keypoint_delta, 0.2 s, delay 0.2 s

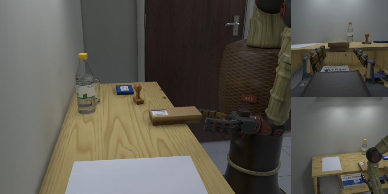R 198 370 895, -97 -18 -14, -14 -1 99, 103. Camera 371, 0 31 95, 100 0 0

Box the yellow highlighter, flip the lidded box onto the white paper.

R469503496501500501500500500
